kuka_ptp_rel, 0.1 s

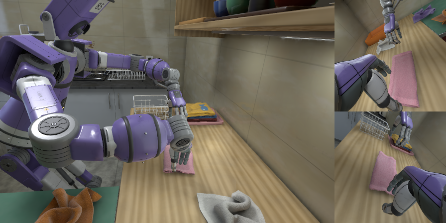R joints 83 57 -61 82 104 -66 -53, 527 -253 85, -5 2 -100, 37 93 0, 32, tips 15 23 124, 21 70 125, 4 70 125, -13 71 122. L joints 107 36 -88 90 96 -51 -19, 543 30 134, -3 -2 -100, -37 93 -1, 78, tips 15 0 124, 21 -93 125, 4 -93 125, -13 -94 122. Torso joints 427. Base. Camera 449 -821 528, 6 92 -38, 100 -5 4

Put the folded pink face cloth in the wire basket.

R: PTP_REL {A1 0.07, A2 1.15, A3 0.16, A4 1.30, A5 -0.41, A6 0.54, A7 2.71}
R: GRIP(32.0)
L: PTP_REL {A1 -0.29, A2 -1.59, A3 0.27, A4 -1.23, A5 0.44, A6 -0.59, A7 -1.90}
L: GRIP(78.1)
